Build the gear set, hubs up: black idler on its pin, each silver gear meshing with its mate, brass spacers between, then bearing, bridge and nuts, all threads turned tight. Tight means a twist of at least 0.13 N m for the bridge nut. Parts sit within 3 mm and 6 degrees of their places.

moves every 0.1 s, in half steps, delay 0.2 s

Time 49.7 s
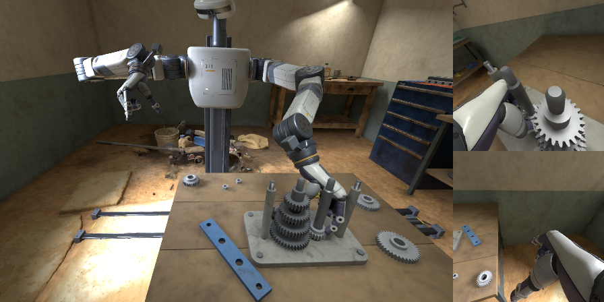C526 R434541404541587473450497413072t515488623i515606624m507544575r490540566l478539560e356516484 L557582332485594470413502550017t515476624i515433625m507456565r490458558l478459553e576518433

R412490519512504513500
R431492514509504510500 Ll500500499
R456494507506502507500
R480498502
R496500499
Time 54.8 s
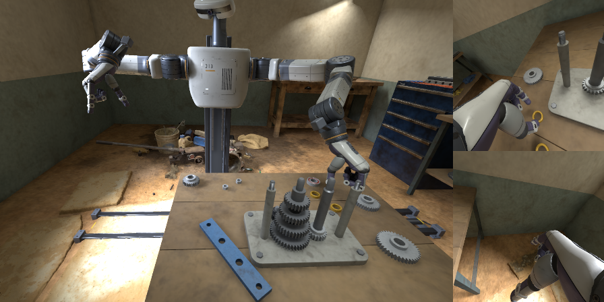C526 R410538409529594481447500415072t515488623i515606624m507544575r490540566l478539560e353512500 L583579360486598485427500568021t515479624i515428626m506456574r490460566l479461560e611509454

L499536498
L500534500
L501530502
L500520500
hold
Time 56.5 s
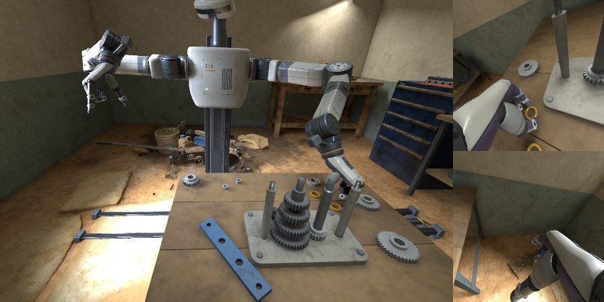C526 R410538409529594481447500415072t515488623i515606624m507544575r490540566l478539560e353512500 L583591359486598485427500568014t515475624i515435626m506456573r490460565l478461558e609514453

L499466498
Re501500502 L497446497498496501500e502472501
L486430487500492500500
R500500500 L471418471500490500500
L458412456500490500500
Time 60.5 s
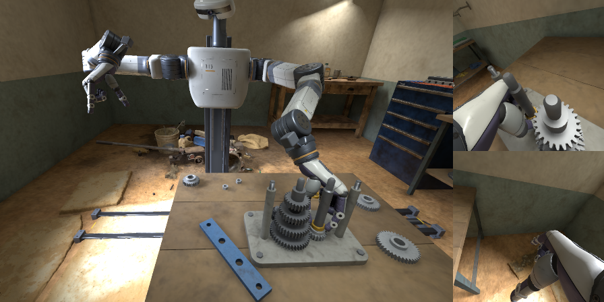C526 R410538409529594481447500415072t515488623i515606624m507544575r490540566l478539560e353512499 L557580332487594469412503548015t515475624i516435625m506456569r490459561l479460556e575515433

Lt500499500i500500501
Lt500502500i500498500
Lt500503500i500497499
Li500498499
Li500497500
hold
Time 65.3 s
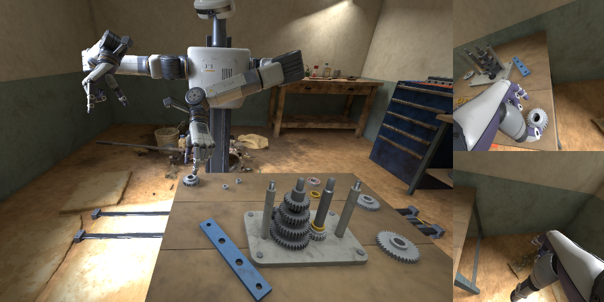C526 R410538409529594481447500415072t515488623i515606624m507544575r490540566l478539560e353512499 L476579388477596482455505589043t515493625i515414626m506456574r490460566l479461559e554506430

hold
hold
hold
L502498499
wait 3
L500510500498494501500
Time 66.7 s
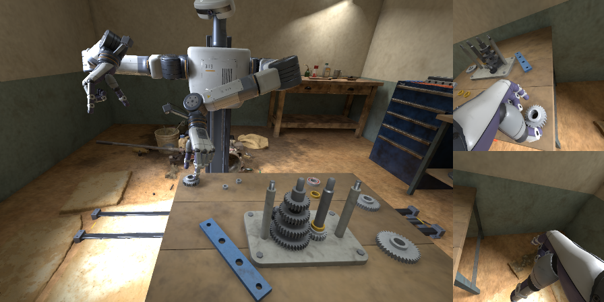C526 R410538409529594481447500415072t515488623i515606624m507544575r490540566l478539560e353512499 L477584389477595480446505584043t515493625i515414626m506456574r490460566l479461559e551512429

L499526502
L500516500
hold
L502504499
hold
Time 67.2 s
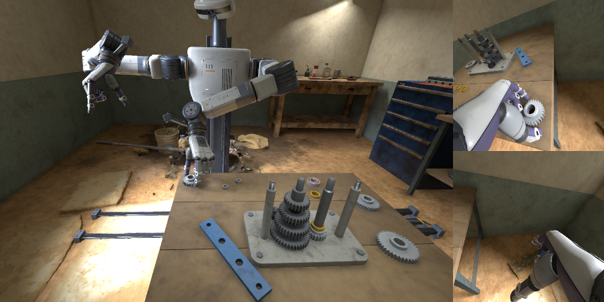C526 R410538409529594481447500415072t515488623i515606624m507544575r490540566l478539560e353512499 L477590389478595479446505584043t515493624i515414626m506456574r490460566l479461559e550514429

L500504500t500499500
Lt499495500i500504500
L500502500
Lt500496500i500504500
L501502498t500496500i500505500
Lt500496500
Lt500496500i500505500
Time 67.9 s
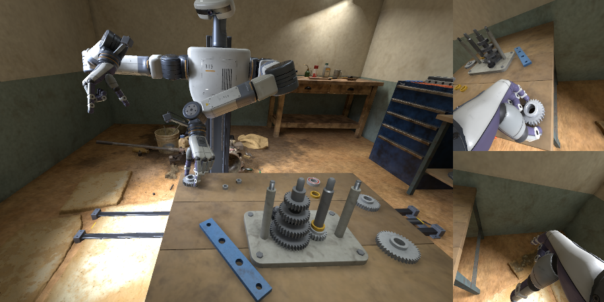C526 R410538409529594481447500415072t515488623i515606624m507544575r490540566l478539560e353512499 L477590389478595480446505584040t515491624i515418626m506456574r490460566l479461559e550514429

Lt499496500i500505500
Lt499496500i500500499
Lt499495500i500498500
Lt499500500i500501500
Lt500496500i501507500r500500499
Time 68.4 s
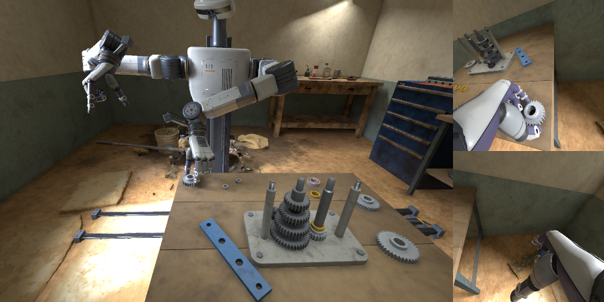C526 R410538409529594481447500415072t515488623i515606624m507544575r490540566l478539560e353512499 L477590388478595480446505584034t515488624i515423625m506456574r490460566l479461559e550514429

Lt500491499i501512498m500500497r500500497l500500498
Lt500485498i501516497
Li501513497m500500497r500500497l501500497
Lt500484498i501514498m500500497r500500497
Li502514498m500500497l501499498
Lm500500497r500500497l500500498
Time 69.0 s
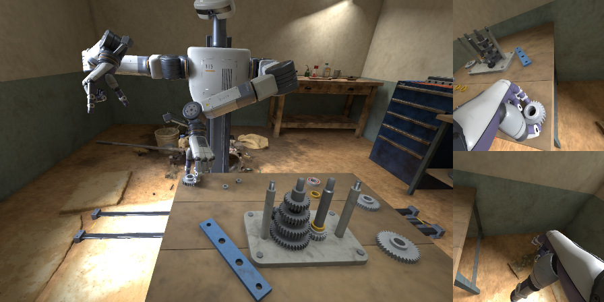C526 R410538409529594481447500415072t515488623i515606624m507544575r490540566l478539560e353512499 L477590389478595480446505584030t516487624i515426625m506456570r490460563l479461557e550514429

hold
Lm500500497r500499497l500500498
hold
Lm500500497r500499498l500499498
hold
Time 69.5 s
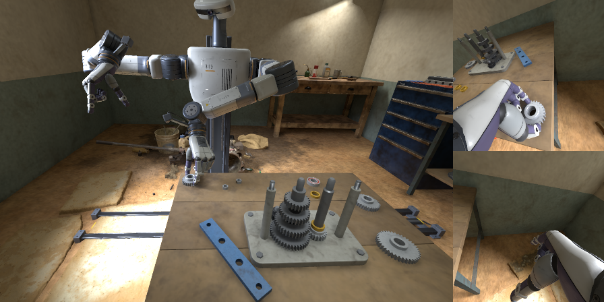C526 R410538409529594481447500415072t515488623i515606624m507544575r490540566l478539560e353512499 L477590388478595480446505584030t516487624i515426625m506456567r490460559l479460554e550514429

hold
Lm500499499r500499499l500499499
L500494500
L500484500
L501464498500498500500r499499499
L507444494500496500500e511464501
L524434483498494501500e528458502
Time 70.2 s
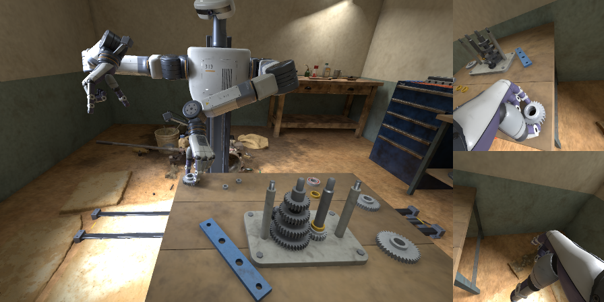C526 R410538409529594482447500415072t515488623i515606624m507544575r490540566l478539560e353512499 L477587388478595480445505583031t515486624i515426626m506455563r490458556l478458551e550513429

L552438464498492501500e549462504
L575444449501490502500e562468507
L585446442501490502500e565468510
L583446442498488501500e562470513
L583446442498488501500e556470515
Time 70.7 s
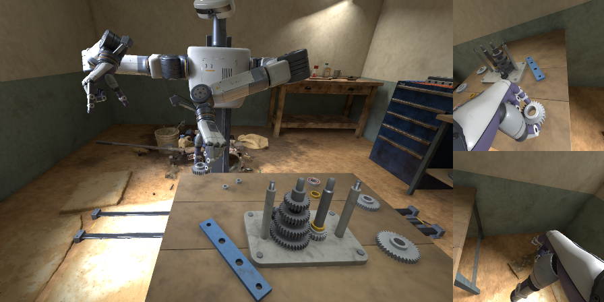C526 R410538409529594481447500415072t515488623i515606624m507544575r490540566l478539560e353512500 L488573380479595478440505580031t515486624i515426626m506455563r490458556l478458551e559505430

L581446443498490501500e553474516
L583446442498490501500e549474517
L583446442499488502500t502484498r500499500e547480518
L585446442499488502500e540484515
L585446442498490501500e536482517
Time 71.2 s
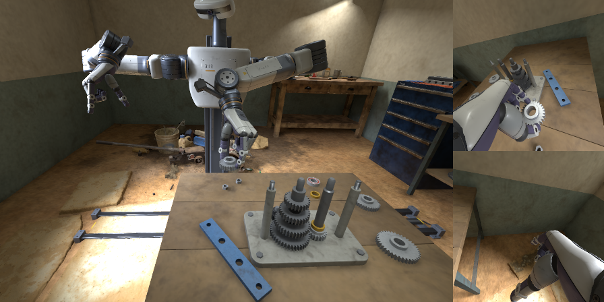C526 R410538409529594481447500415072t515488623i515606624m507544575r490540566l478539560e353512499 L512559364480595475432505573031t515486624i515426626m506455563r490458556l478458551e575497435

L582448445498490501500e529484514
L583448442498490501500e522484512
L583450442498490501500
L587458441498490501500
L589466441498488501500
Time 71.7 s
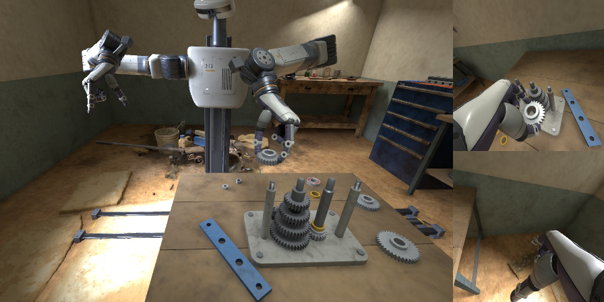C526 R410538409529594481447500415072t515488623i515606624m507544575r490540566l478539560e353512499 L533545349482594472426506567031t515486624i515426626m506455563r490457556l478458551e582494438

L588478439498488501500
L581490443498488501500
L566508454498492501500e492512494
L540524472498496501500
L516526489
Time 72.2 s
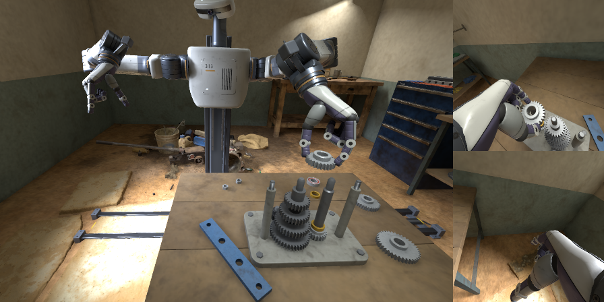C526 R410538409529594481447500415072t515488623i515606624m507544575r490540566l478539560e353512499 L553541335484594470420505560031t515486624i515426626m506455563r490457556l478458551e583496438

L504516499
hold
hold
hold
hold
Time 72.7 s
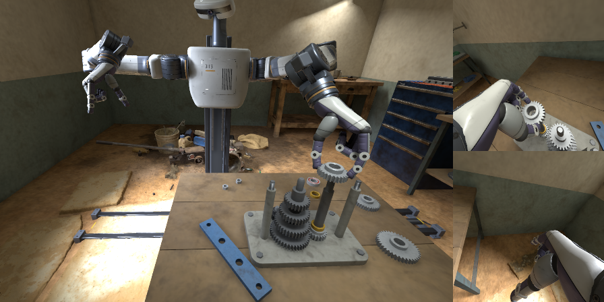C526 R410538409529594481447500415072t515488623i515606624m507544575r490540566l478539560e353512499 L557545333484594469419505559031t515486624i515426626m506455563r490457556l478458551e583498437

hold
hold
Lt503485498
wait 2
L504510499
L506524498
L506534498502500499500
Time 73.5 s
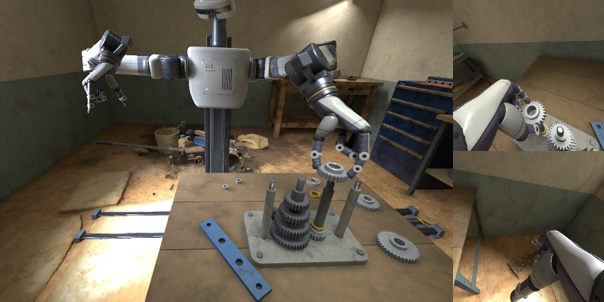C526 R410538409529594481447500415072t515488623i515606624m507544575r490540566l478539560e353512499 L557546333484594469419506559031t517486624i515426626m506455563r490457556l478458551e583498437

L502536499
L500532500t500485498
L498526501
L498526501498500499500
L498532501497500497500
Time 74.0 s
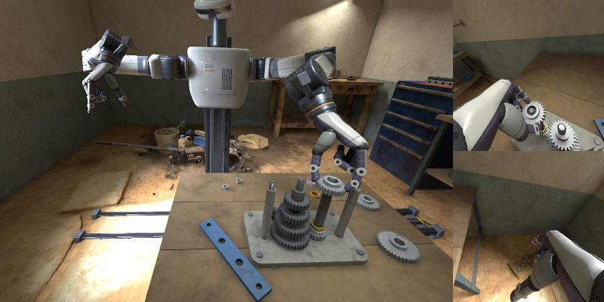C526 R410538409529594481447500415072t515488623i515606624m507544575r490540566l478539560e353512499 L558554332484594470419505559031t516486624i515426626m506455563r490457556l478458551e583503436

L500542500496500495500e497514497
L501552502496500495500e497516497
L501558502496500495500
L500560500
L500558500
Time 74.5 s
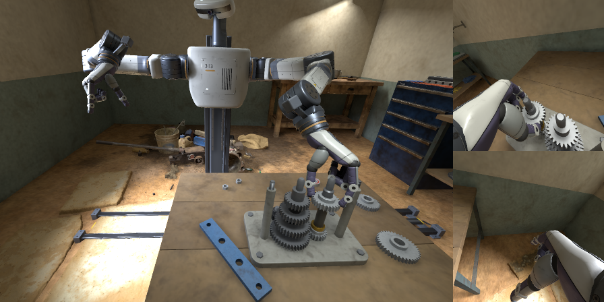C526 R410538409529594481447500415072t515488623i515606624m507544575r490540566l478539560e353512499 L557564333487594467420510559031t516486624i515426626m506455563r490457556l478458551e582506436

L500546500
L502534499t500483497i501512497
L502528499
hold
L504508499
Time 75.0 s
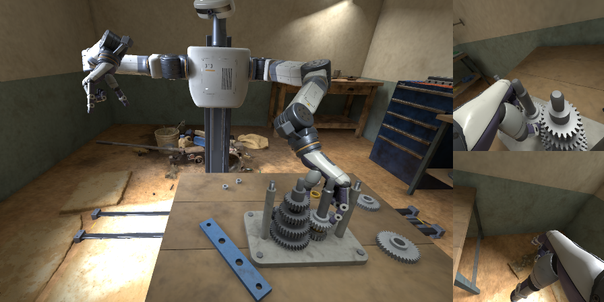C526 R410538409529594481447500415072t515488623i515606624m507544575r490540566l478539560e353512500 L557576333488593466420511559027t515485624i515431625m506455563r490457556l478458551e581513435

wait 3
L502510499
L504512499
hold
hold
L504506499t501487499i501509498
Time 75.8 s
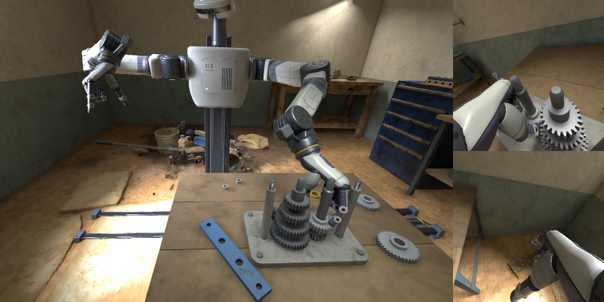C526 R410538410529594481447500415072t515488623i515606624m507544575r490540566l478539560e353512500 L557576332488593466420512559027t515486624i515431625m506455563r490457556l478458551e581514435

L504502499t500496500i500503500
L502500499t500501500i500499500
Lt500503500i500496500
Lt500504500i500494500
Lt500504500i500487501m500501505r500502503l501502502
Lt500502500i500487501m500500506r500503504l500501503
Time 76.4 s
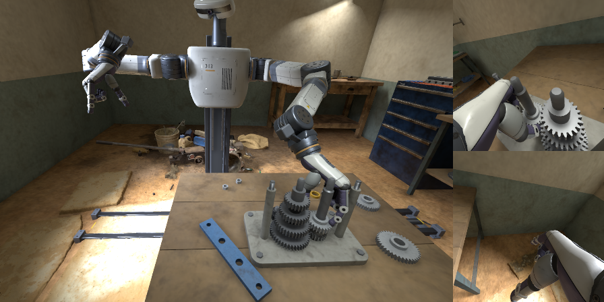C526 R410538409529594481447500415072t515488623i515606624m507544575r490540566l478539560e353512499 L557576332488593466420511559031t515489624i516430625m506455563r490457556l478458551e581513435

Lt500497500i500494500m500502508r500500505l501502506
Lr500500504
Lm500501505r500500502l500500503
Lm500499504r500500502l500500502
Lt500499500m500499504r500500502
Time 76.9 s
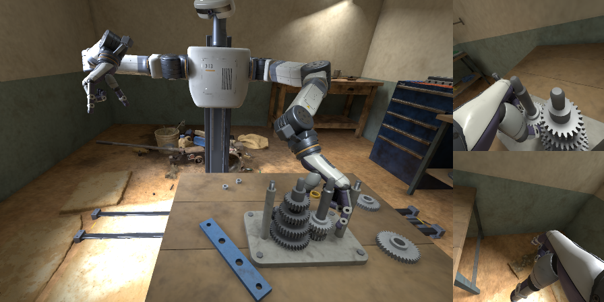C526 R410538409529594481447500415072t515488623i515606624m507544575r490540566l478539560e353512499 L557576332488593467420511559036t515489624i516419625m506458572r490459562l479461557e581513435

Lm500498503r500500502
Lr500500502l501500501
hold
L502494499r500501501
L502482499r500501501
L502464499m499500500e502474501
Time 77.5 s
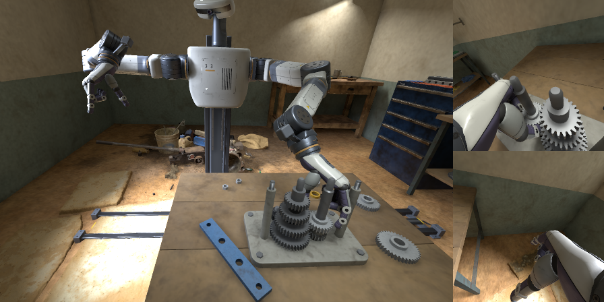C526 R410538409529594481447500415072t515488623i515606624m507544575r490540566l478539560e353512500 L557576332488594467420511559036t515488624i516419625m506456576r490459565l479461560e581513435

L504446499
L504434499m499500499
L502426501
L504424501
L500426500m501500500
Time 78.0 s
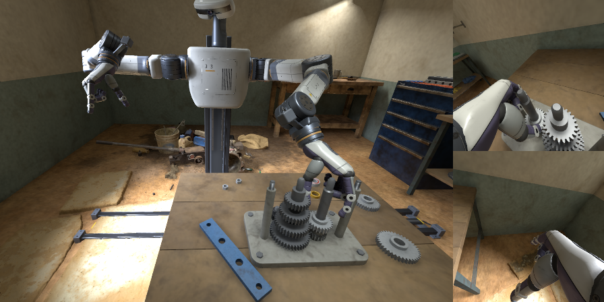C526 R410538409529594481447500415072t515488623i515606624m507544575r490540566l478539560e353512499 L557567332488594467420511559035t515488624i516419625m505457575r490460566l479461560e581508435

L500424500501502502500e502458506
L499422502502502501500m501500499
L500440523506506498500
L503480560510510499500
L508520583510510499500
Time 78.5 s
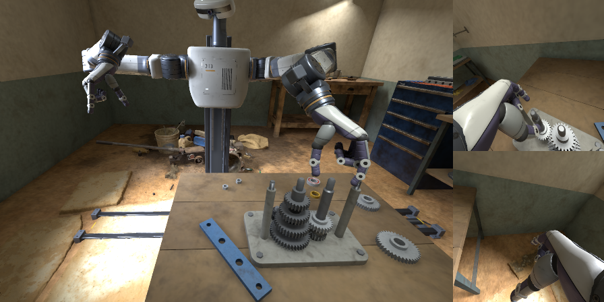C526 R410538409529594481447500415072t515488623i515606624m507544575r490540566l478539560e353512499 L557545333487594468420510560035t515488624i516419625m506456574r490460566l479461560e584497438

L509550589508510500500e570502540
L506570586508508500500e561510537
L504578580508508500500e551518531
L504578578510508499500e543522527
L504578578510508499500e541526528
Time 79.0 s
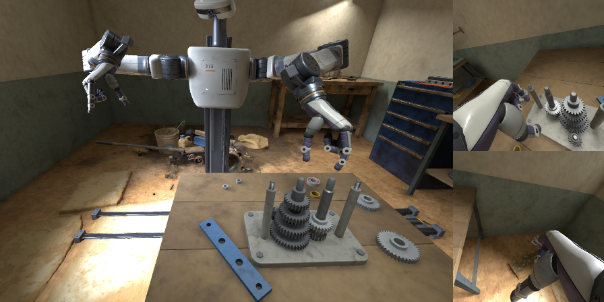C526 R410538409529594481447500415072t515488623i515606624m507544575r490540566l478539560e353512499 L559554354486596476426506567035t515488624i516419625m506456574r490460566l479461560e600497447

L505576576510508499500e537522527
L506574569508508500500
L502564551506506500500
L501554533504504501500
L500534515
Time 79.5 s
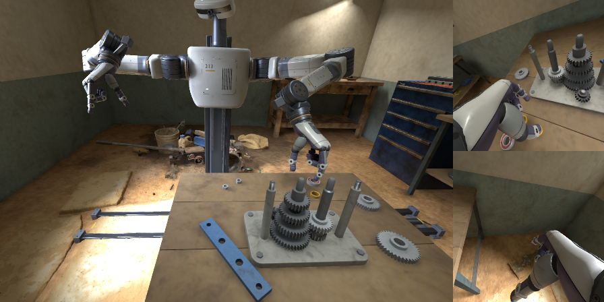C526 R410538409529594481447500415072t515488623i515606624m507544575r490540566l478539560e353512499 L560572371485598483430502571035t515488624i516419625m506456574r490460566l479461560e608502452

L500518506
L500504500
hold
hold
hold
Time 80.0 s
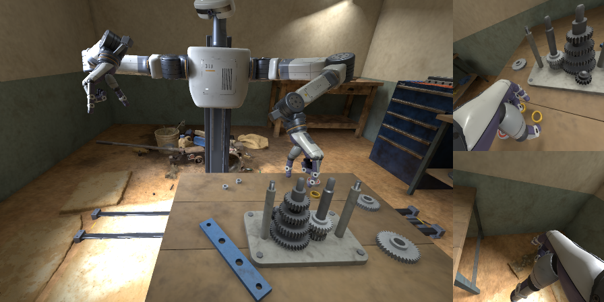C526 R410538409529594481447500415072t515488623i515606624m507544575r490540566l478539560e353512499 L560580376485598485431500573035t515488624i516419625m506456574r490460566l479461560e609506454

hold
hold
L502500499
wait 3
L500516500502502499500t500495500i499505500
L500532500
L500540500i500505500
L500538500t500496500i500504500e494510493
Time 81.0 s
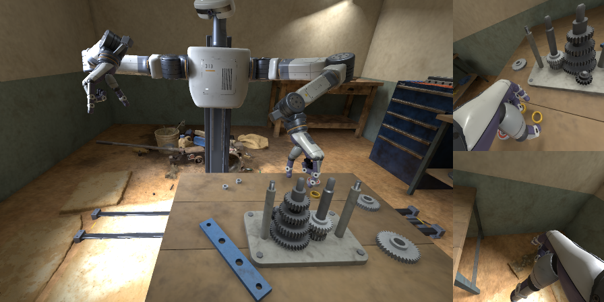C526 R410538409529594481447500415072t515488623i515606624m507544575r490540566l478539560e353512499 L560580376485598486432500573034t515487624i515420625m506456574r490460566l479461560e609507453

L500534500t500494499i501506499r500500499
L500530500t500498500i500502500r500499500
L501520502t500492499i501508499m500500499r500500499l500500499
Lt500501501i500498501m500500501r500500501l500501500
Lm500500501l500500501
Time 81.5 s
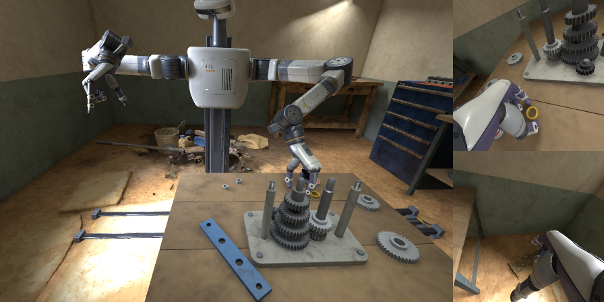C526 R410538409529594481447500415072t515488623i515606624m507544575r490540566l478539560e353512499 L560590376485598486432500573022t515479624i515428625m506456574r490460566l479461560e608510452

Lt499504501
Lt499504500
L498502501t499495500i499506500l500500499
hold
Li500507500
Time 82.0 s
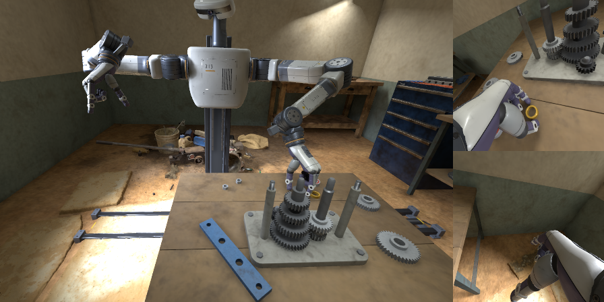C526 R410538409529594481447500415072t515488623i515606624m507544575r490540566l478539560e353512499 L560590376485598486432500573023t515479625i515426626m506456575r490460567l479461560e608511452

Lt500494500i500507500
Lt500494500i501507500
Lt500498499i500504499
Lt501495498i501505498m500500498r500500498l501500499
Lt500495498m500500497r500500497l501499498
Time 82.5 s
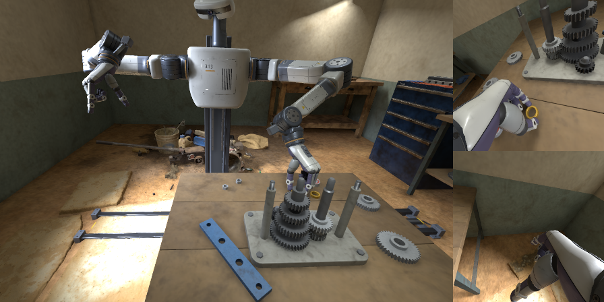C526 R410538409529594481447500415072t515488623i515606624m507544575r490540566l478539560e353512499 L560590376485598486432500573014t515474625i515434626m507456575r490460567l478461559e608511452

Lt500495499m500500497r500500497
Lm500500497r500500497l500500498
L501496498
L502484499
L501464496500498500500
L498446494500494500500
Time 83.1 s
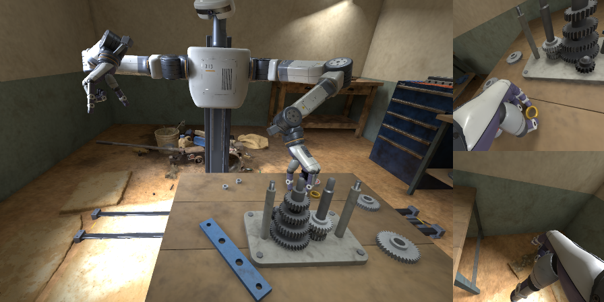C526 R410538409529594481447500415072t515488623i515606624m507544575r490540566l478539560e353512499 L560590376485598487432500573014t515475624i515435625m507456570r490460562l479461556e608510452

L495432476498490501500
L494428450500486500500e471466477
L493424427500484500500e455464465
L493422419500484500500e445468460
L493424419500482500500
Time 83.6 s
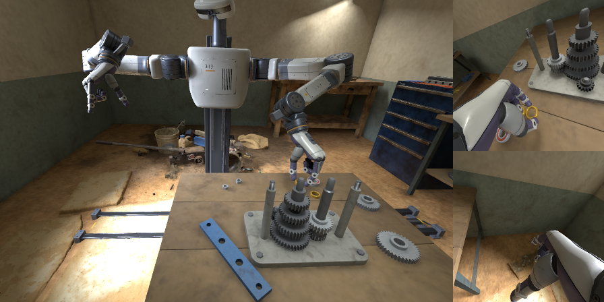C526 R410538409529594481447500415072t515488623i515606624m507544575r490540566l478539560e353512499 L560577371486598485427500569014t515475624i515435625m507456570r490460562l479461556e606505451

L493422419500482500500
L491424419500482500500
L491422417499482498500
L491426419499484498500
L495430424498484499500
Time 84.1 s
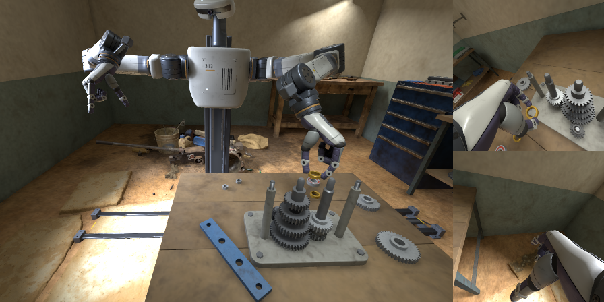C526 R410538409529594481447500415072t515488623i515606624m507544575r490540566l478539560e353512499 L558557350488598484418499557014t515474624i515435625m507456570r490460562l479461556e590499441

L497454440498486501500
L499488461498490501500
L500512479
hold
hold
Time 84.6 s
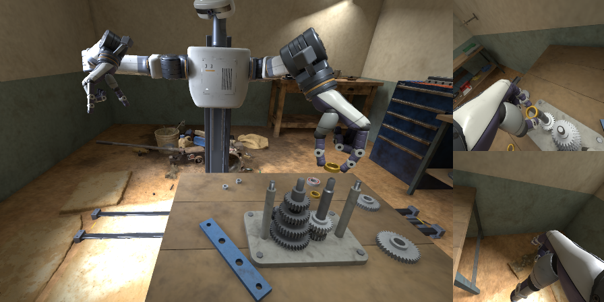C526 R410538409529594481447500415072t515488623i515606624m507544575r490540566l478539560e353512499 L556545333490598482411499546014t515474624i515435625m507456570r490460562l479461556e567500432

hold
hold
L501514498
L503530497499498498500e498508501
L503540497
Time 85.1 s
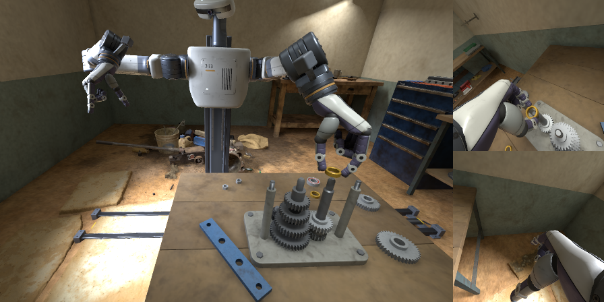C526 R410538409529594481447500415072t515488623i515606624m507544575r490540566l478539560e353512499 L556545332490598482411500546014t515474624i515435625m507456570r490460562l479461556e567500432

L502538499
L500532500
L500528500
L500530500498500501500
L499538502496500499500
